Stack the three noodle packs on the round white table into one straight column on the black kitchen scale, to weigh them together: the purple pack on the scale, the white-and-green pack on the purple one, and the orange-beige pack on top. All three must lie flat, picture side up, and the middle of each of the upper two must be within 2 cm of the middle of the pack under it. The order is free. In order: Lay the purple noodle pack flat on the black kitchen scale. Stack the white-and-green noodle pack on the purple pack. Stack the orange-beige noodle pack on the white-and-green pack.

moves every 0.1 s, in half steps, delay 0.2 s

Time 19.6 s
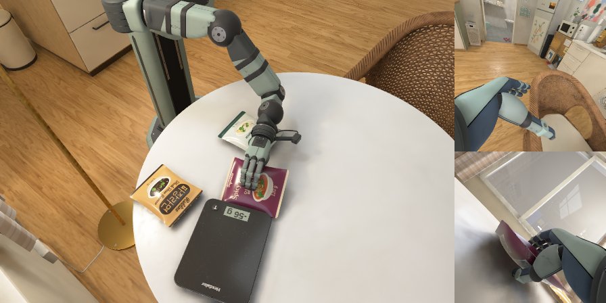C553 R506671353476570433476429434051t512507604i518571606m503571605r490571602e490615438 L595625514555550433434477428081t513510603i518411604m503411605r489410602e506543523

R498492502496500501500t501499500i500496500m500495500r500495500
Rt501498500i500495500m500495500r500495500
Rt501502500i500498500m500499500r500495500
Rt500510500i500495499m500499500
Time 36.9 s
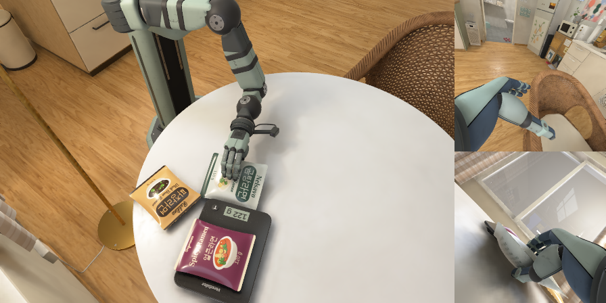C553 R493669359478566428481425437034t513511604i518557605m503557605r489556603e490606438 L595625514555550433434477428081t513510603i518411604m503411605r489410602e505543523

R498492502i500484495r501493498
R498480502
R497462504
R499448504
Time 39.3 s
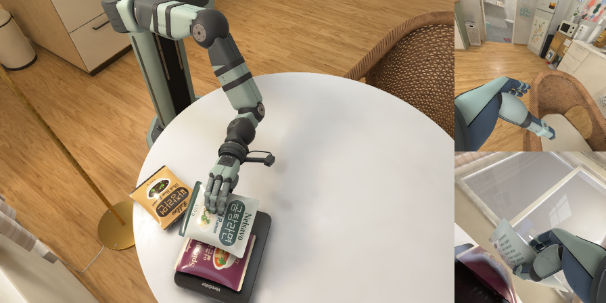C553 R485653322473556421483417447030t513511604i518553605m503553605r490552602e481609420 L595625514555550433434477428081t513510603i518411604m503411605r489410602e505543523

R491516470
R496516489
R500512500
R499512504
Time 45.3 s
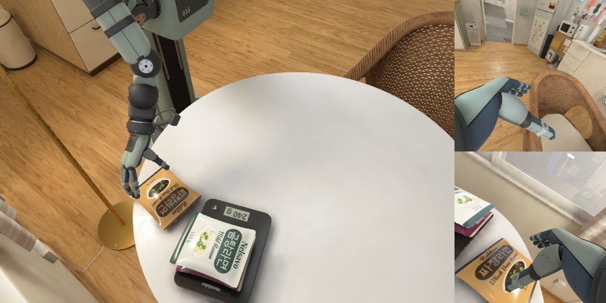C553 R444657350526593473438495422081t512489603i518589604m503589606r490590602e425557412 L595625514555550433434477428081t513510603i518411604m503411605r489410602e506544523

R534546492500510500500
R527546494498510500500
R514536500
R504528503
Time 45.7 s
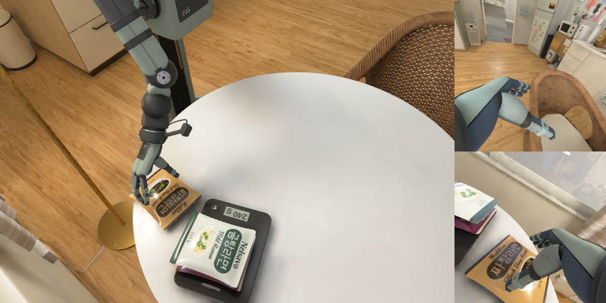C553 R450666348524593471433495426081t512489603i518589604m503589606r490590602e435564407 L595625514555550433434477428081t513510603i518411604m503411605r489410602e506544523

R500520502
R500516502
R502510502
Rm500499500
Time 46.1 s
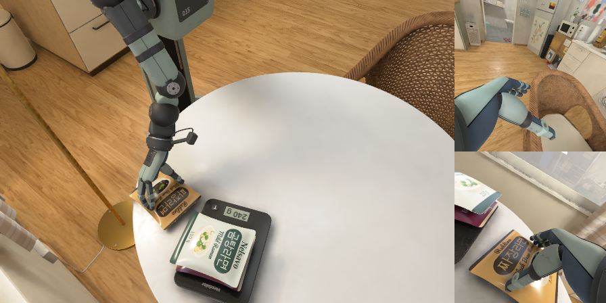C553 R450670348524592470432494427081t513488603i518589604m504591605r490592602e438568405 L595625514555550433434477428081t513510603i518411604m503411605r489410602e506543523

Rt500502501r499497501
hold
R499506504502498498500m500498500r499496501
R503506519502492498500t500503501
R506506536502484498500r499495501
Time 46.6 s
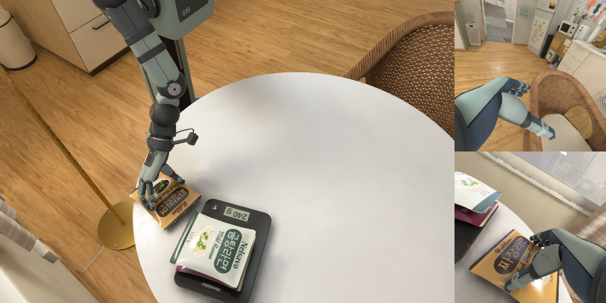C553 R450670348524592470432493427081t513488603i518589604m504591605r490592602e439568405 L595625514555550433434477428081t513510603i518411604m503411605r489410602e506544523

R511506557502474500500m499497501
R515506567502466500500t497502501m499496501r498494502
R523506571502462498500r498493502
R530506562502462498500t496503501m499495501
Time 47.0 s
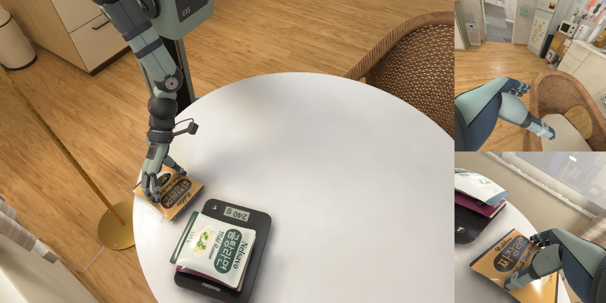C553 R453670360529592475449493414081t515489603i518589604m503591605r490592601e437565407 L595625514555550433434477428081t513510603i518411604m503411605r489410602e506544523

R543506548502462498500r499493502
R555506534502462500500t496503501r499493502
R562506515502460500500r499493502
R565506497502460500500t497504501r500492502
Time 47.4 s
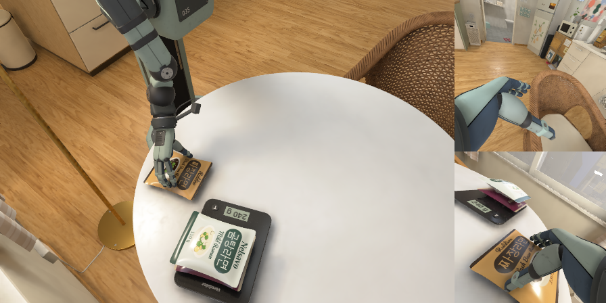C553 R461670368534592482470493405081t513488603i518589604m502590605r489592601e435563408 L595625514555550433434477428081t513510603i518411604m503411605r489410602e506544523

R564508480502464498500m501496502
R561506474502468498500t498506502r501493502
R547506475502478498500t499508502m501497501
R531506483502488498500t499509503
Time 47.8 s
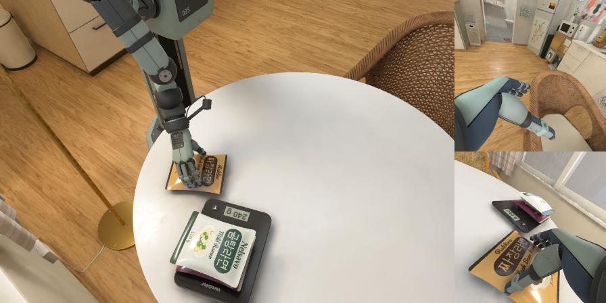C553 R474670365537593492495493400081t512486602i518589604m503589606r488589602e431565406 L595625514555550433434477428081t513510603i518411604m503411605r489410602e506544523

R513500494t499510503r501495502
R504492501t500507503i499498501m500499500r501496501
R499476504t501510503i499496501r501498501
R499462506500500502500t501509503r501500500
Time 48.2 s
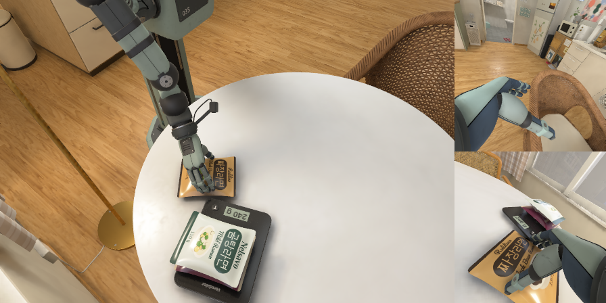C553 R478669363538593495500494400081t512489603i518588605m503587606r489588603e431565405 L595625514555550433434477428081t513510603i518411604m503411605r489410602e506544523

R498464514490504511500t501509502i500496501m500498500r500501500
R498476522481508517500t500508502i500496502m500496500
R499486528474510522500t500497499i501500500m500500499r500500499
R499490530474512522500t500496499i500499500m500498500r500497499
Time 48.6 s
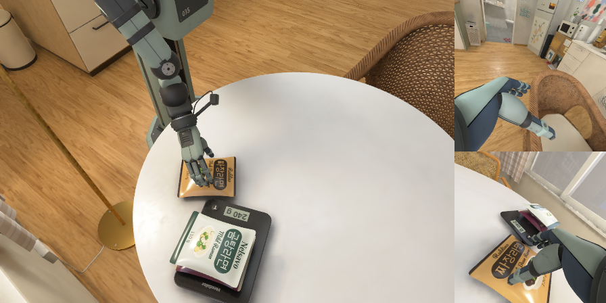C553 R478664365531594488498488401073t513499606i517584606m503586606r490588603e436560411 L595625514555550433434477428081t513510603i518411604m503411605r489410602e505544523

R499490530474512522500t500497500i500502500m500501500r500496499
R499490530474512522500t500507501i500499500m500498500r500495500
R499490530472510524500t500501500i500504499m500498500r500498500
R497492528474510522500t500500499i500499499m500496500r500498500
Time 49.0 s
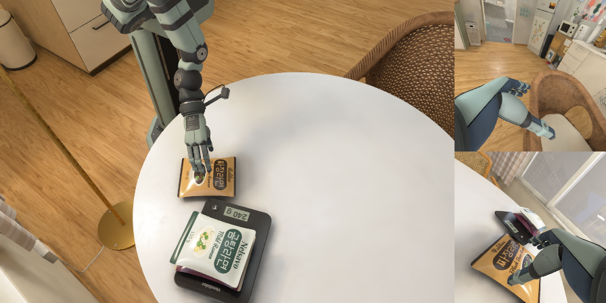C553 R477662370514594468494468405073t513498605i517582606m504585606r490584602e459562423 L595625514555550433434477428081t513510603i518411604m503411605r489410602e506544523

R498492526477510518500t500497499i500502499m499500500
R497494520481510515500t500506501i500497501m500498500
R498496512488506510500t500499500i500501500
Rt500502500i500499500m500499500
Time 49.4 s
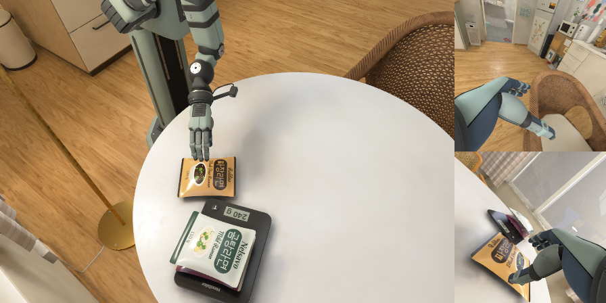C553 R476660375497587451493451413069t513500605i518582606m503582605r490582602e476570435 L595625514555550433434477428081t513510603i518411604m503411605r489410602e505543523

R498500502t500508500i500494500m500498500
Rt501518500i500491500m500495500
R498502502498500500500t500497499i500508498m500499500r500498500
R497512504494496501500t500492499i500508498m500499500
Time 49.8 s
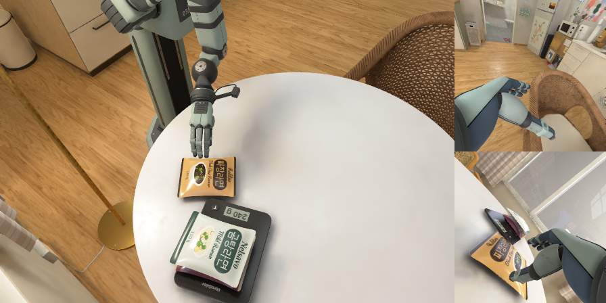C553 R476660375496586450493450414053t513510606i517573608m503579605r490582602e477571436 L595625514555550433434477428081t513510603i518411604m503411605r489410602e506543523

R495526507488494500500t499490499i500505498m500499500r500496500
R492536509482492501500t500498499i500499499m500498500
R494540509478490500500t500502500i500498499m500497500r500496500
R495536507482492501500t500502500i500497500
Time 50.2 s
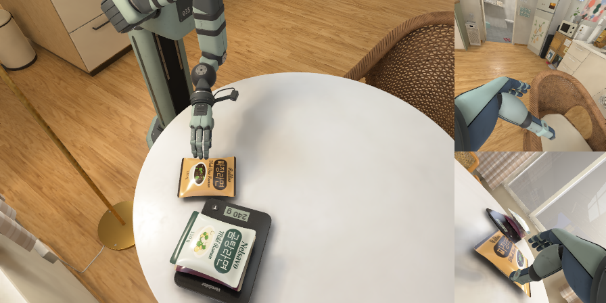C553 R475664376497582443496443418065t513501605i517580606m503578605r490578602e484581439 L595625514555550433434477428081t513510603i518411604m503411605r489410602e506543523

R496528501488496500500t500502500i500496500m500497500r500497500
R498516489492498499500t500502500i500495500
R497512481492500501500t500503500m500497500r500497500
R497506471492500501500t499500500i501500500m500500499
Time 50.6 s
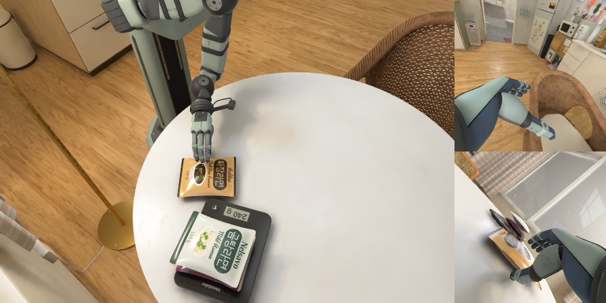C553 R475670375500576435500435424059t513504605i517576606m503575605r490575602e490596440 L595625514555550433434477428081t513510603i518411604m503411605r489410602e506543523

R496504461492500501500t500505500i500498500m500498500r499497500
R497504455492500501500t500511499i500494500m500496499
R497504455492500499500t501513499i500492500m500495500r500496500
R497498469490500500500t501517498i500491500m500494500
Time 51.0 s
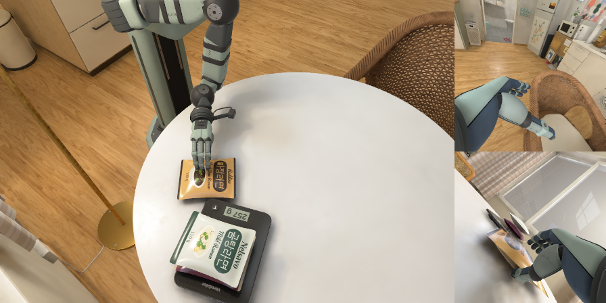C553 R475671368499572430500430428052t512509604i518573605m503573605r489572602e489600437 L595625515555550433434477428081t513510603i518411604m503411605r489410602e506543523

R498490489488500500500t501511499i500495500m500497500
R500490502t501509499i500495500m500497500
R498492502496500499500t501508499i500494500
Rt501515496i500486498m500489499r500498500
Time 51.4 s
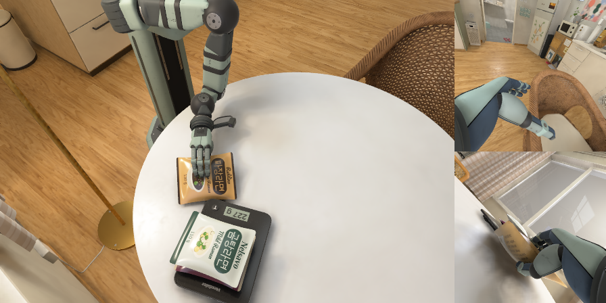C553 R475670364500567426500426433034t513521604i518567606m503568605r490569602e489604436 L595625514555550433434477428081t513510603i518411604m503411605r489410602e506543523

Rt501515495i500486497r500495500
R498498502t501516495i499486497m500490498r500492500
R498494502t501517495i499487497m500491498r500490500
R500486502t501518495
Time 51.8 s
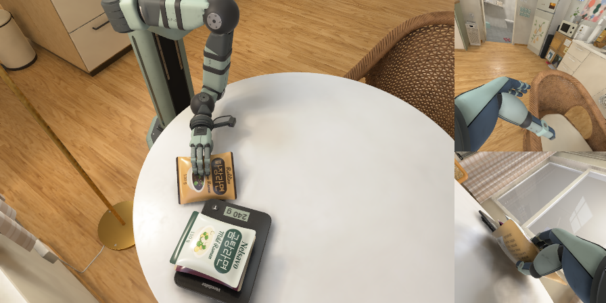C553 R474669364500566425500425434031t513520604i518564605m503564605r490565602e489604436 L595625514555550433434477428081t513510603i518411604m503411605r489410602e506543523

R500474502t501519495r500498500
R499458504i500489498m500494499r500498499
R497450504
R497446504
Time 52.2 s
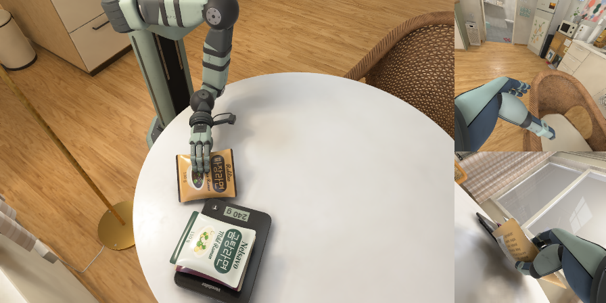C553 R475663364500567425500425433031t514520604i517563605m503563605r489562602e489599437 L595625514555550433434477428081t513510603i518411604m503411605r489410602e506543523

R497446504
R499446504
R499446504
R499446504t499519494m501493498r500499500
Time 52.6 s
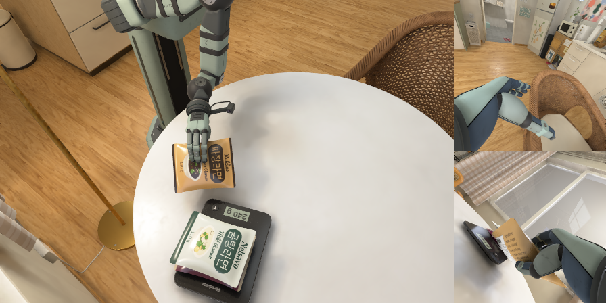C553 R475652365500567426500426433031t514520604i517563605m503563605r489562602e487588439 L595625514555550433434477428081t513510603i518411604m503411605r489410602e506543523

R498448502
R498456502
R498468502
hold
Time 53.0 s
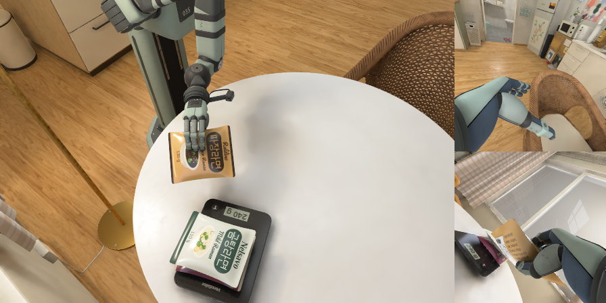C553 R475643365500567426500426433030t513520604i517563605m503563605r489563602e483577442 L595625514555550433434477428081t513510603i518411604m503411605r489410602e506543523

hold
hold
hold
hold
hold
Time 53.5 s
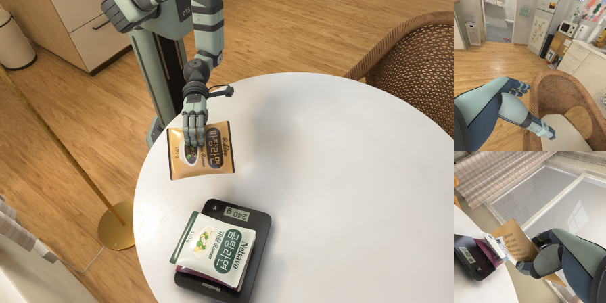C553 R475642365500567426500426433030t513520604i517563605m503563605r489563602e482575443 L595625514555550433434477428081t513510603i518411604m503411605r489410602e506543523

R498500500
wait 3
R500496486
R504496466498502500500
R506498442496506499500
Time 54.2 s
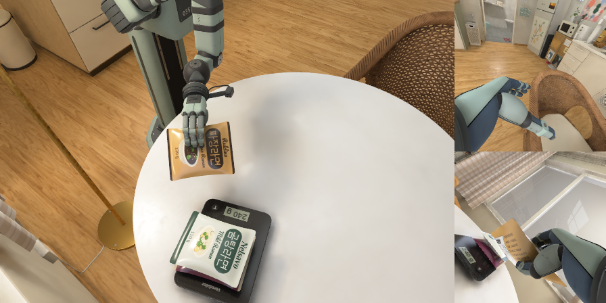C553 R475642364500567426500426433030t513520604i517563605m503563605r489563602e482575442 L595625514555550433434477428081t513510603i518411604m503411605r489410602e506543523

R510502427494510501500
R512502417489514502500
R515502413488518502500
R515502411488518502500
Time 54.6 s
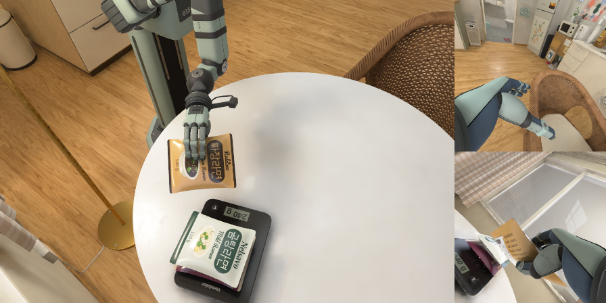C553 R477642351495564424497423436030t513520604i517563605m503563605r489563602e480579433 L595625514555550433434477428081t513510603i518411604m503411605r489410602e506543523

R515502413488518502500
R513500411486518502500
R515500413486518502500
R514504417488518502500
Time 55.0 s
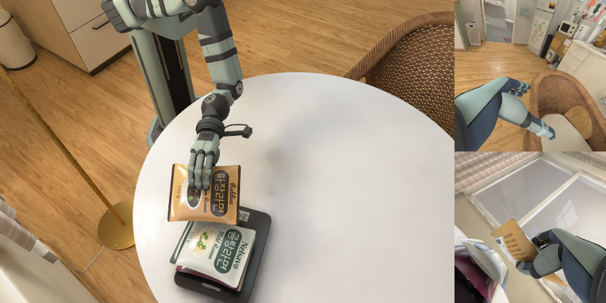C553 R480643332484557420490418444030t513520604i517563605m503563605r489563602e481591424 L595625514555550433434477428081t513510603i518411604m503411605r489410602e505543523

R513508425490516500500
R508514453494510501500t499519495r501498499e493586481
R503516484
R502514502
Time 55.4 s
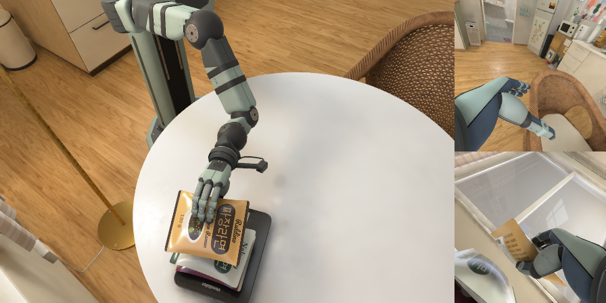C553 R482645315473551418484414452030t513520604i517563605m503563605r489563602e479610417 L595625514555550433434477428081t513510603i518411604m503411605r489410602e505543523

R499508504
R498506502
R498502502498500500500
hold
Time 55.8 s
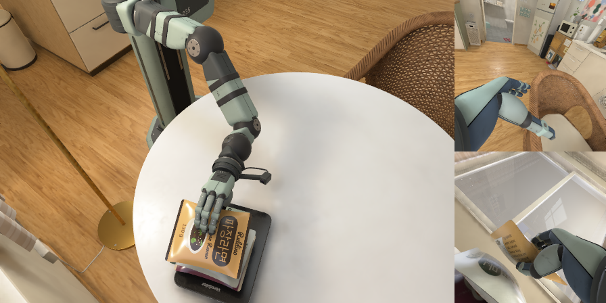C553 R483648314472550418485413452031t512520604i518562605m503563605r490563602e479613417 L595625514555550433434477428081t513510603i518411604m503411605r489410602e505543523

hold
hold
hold
R499496504
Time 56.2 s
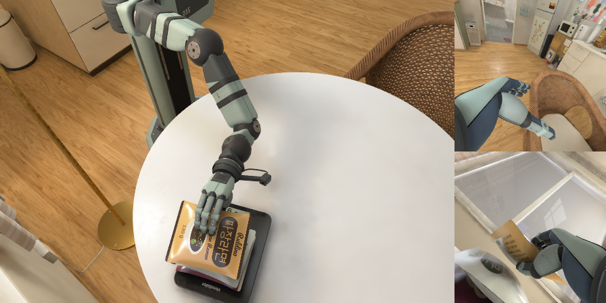C553 R483648314472549418484413453031t512520604i518562605m503563605r490563602e479614417 L595625514555550433434477428081t513510603i518411604m503411605r489410602e505543523

R499494504
hold
Rt501520494i500491498r500499500
hold
hold
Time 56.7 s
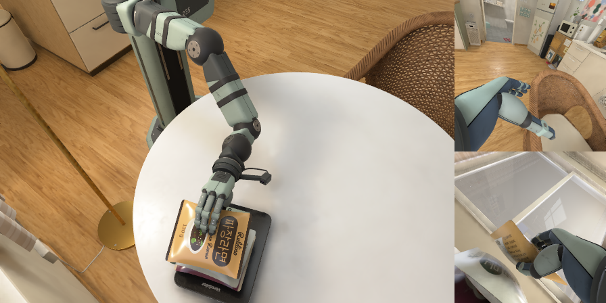C553 R483648314472549418484413453031t512520604i518562605m503563605r490563602e479613417 L595625514555550433434477428081t513510603i518411604m503411605r489410602e505543523

R500502502
R499506504
R497504504
Rt502519494i500490498
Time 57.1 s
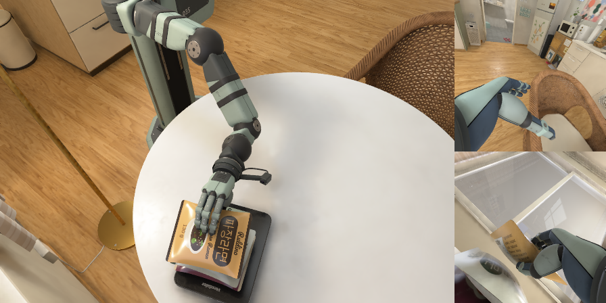C553 R483649314472549418484413453030t512520604i518563605m503564605r490564602e479614417 L595625514555550433434477428081t513510603i518411604m503411605r489410602e505543523

R498498502
hold
hold
R498496502t501514496i499492499m500494498
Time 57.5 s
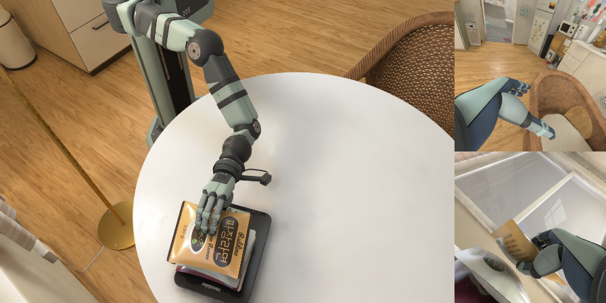C553 R483649314472549418484413453030t513520604i518563605m504564605r490564602e479614417 L595625514555550433434477428081t513510603i518411604m503411605r489410602e505543523

R498494502t500505499i500497499m500498499r500499500
R498490500t500499500i500501500m500501500r500501500
R496488499
R496484499i500501500m500502500r500502500
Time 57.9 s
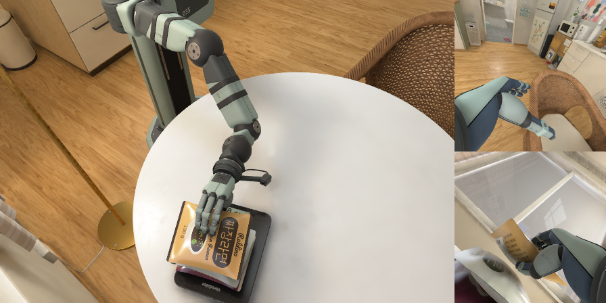C553 R483648314472549418484413453032t513519604i518563605m503564605r490564602e479614417 L595625514555550433434477428081t513510603i518411604m503411605r489410602e505543523

R496486499t500499500i500502500r500502500
R498490500t500497500i500504500m500504500r500504500
Rt500491500i500506500m500506500r500506500
Rt500491500i500504500m500504500r500504500
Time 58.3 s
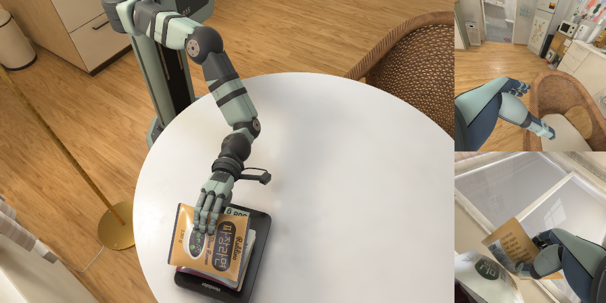C553 R482646314472549418484413453036t513517604i518565605m503566605r490566602e479612417 L595625514555550433434477428081t513510603i518411604m503411605r489410602e505543523

Rt500492500m500501500
Rt499495500r500499500
Rt499497500r499500500
R502498512
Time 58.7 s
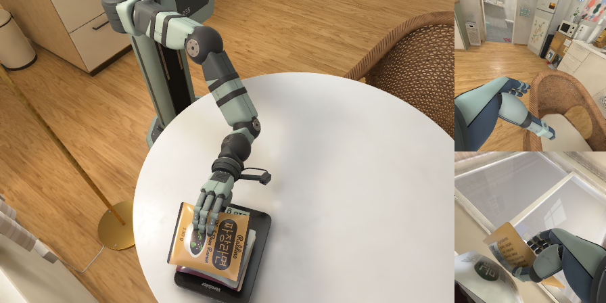C553 R483646313472549418484413453051t513506604i518569605m503569605r490570602e478612417 L595625514555550433434477428081t513510603i518411604m503411605r489410602e506543523

R506498523m500501500
R510496534t500502500
R511494540t500502501i500501500r500501500
R511496542t500503501
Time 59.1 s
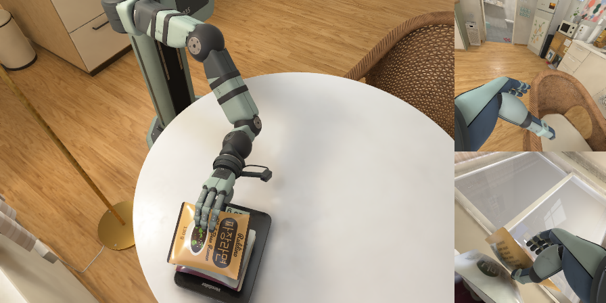C553 R484646317472549417485413453052t512505604i518569605m503570605r489570602e480610419 L595625514555550433434477428081t513510603i518411604m503411605r489410602e506543523

R511496542m500501500
R511498542t500503500i500501500
R511498540t500501500i500503500m500503500r500503500
R513490545t500499500
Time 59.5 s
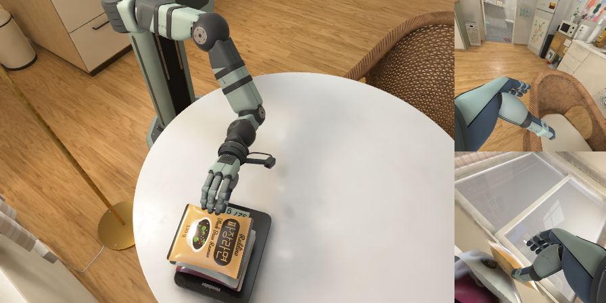C553 R487646327473549417485413453050t512508605i518570605m503570605r489571602e483606424 L595625514555550433434477428081t513510603i518411604m503411605r489410602e506543523

R514480551r500502500
R515468555505500497500t500496500i500503500m500503500r500503500
R517462556511500496500t500498499i500502500m500502500r500501500
R516458551519500493500t500495499i500505500m500505500r500505500
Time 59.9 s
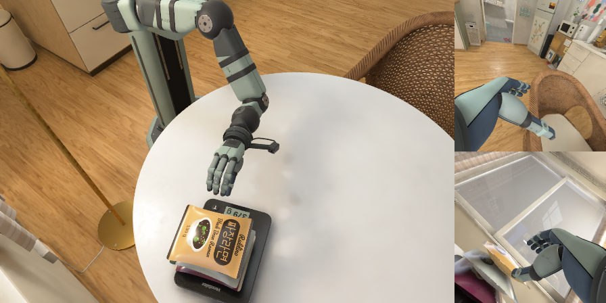C553 R490642336473550418484414452054t512506605i518573605m503573605r489574602e486599430 L595625514555550433434477428081t513510603i518411604m503411605r489410602e506543523

R514456549526500492500t500498500i500502500m500502500r500502500
R514454547530500491500t500495500i500504500m500504500r500505500
R513456543532500489500t500499500i499500500m500499500r501500500
R510464536528502491500t500497500i499503500m500503500r500503500
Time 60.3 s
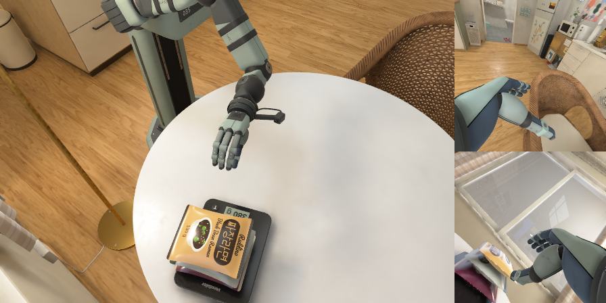C553 R494634347476565428480424439062t512502604i518577605m503577605r489577602e483581437 L595625514555550433434477428081t513510603i518411604m503411605r489410602e506543523

R506472527519502493500t500496500i500504500m500504500r500504500
R504484515511500496500i500504500r500504500
hold
R498498502
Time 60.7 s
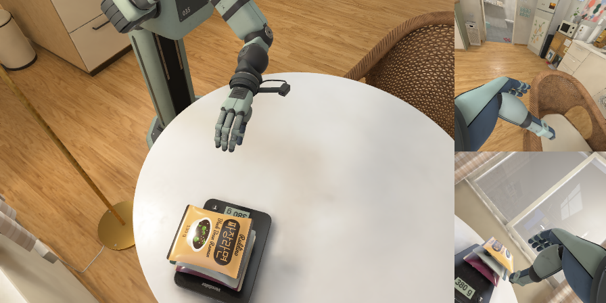C553 R496628353480576438476435428070t512498604i518581605m503581605r489581602e478570441 L595625514555550433434477428081t513510603i518411604m503411605r489410602e506543523

hold
hold
hold
hold
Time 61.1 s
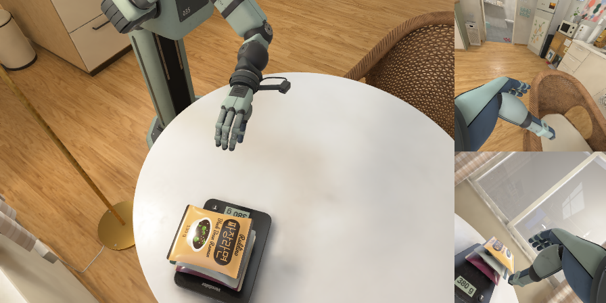C553 R496628353480576438476435428072t512497604i518581605m503581605r489582602e478569441 L595625514555550433434477428081t513510603i518411604m503411605r489410602e506543523

hold
hold
hold
hold
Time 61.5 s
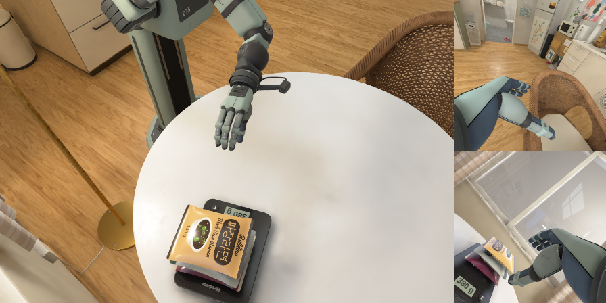C553 R496628353480576438476435428072t512497604i518581605m503581605r489582602e478569441 L595625514555550433434477428081t513510603i518411604m503411605r489410602e506543523

done
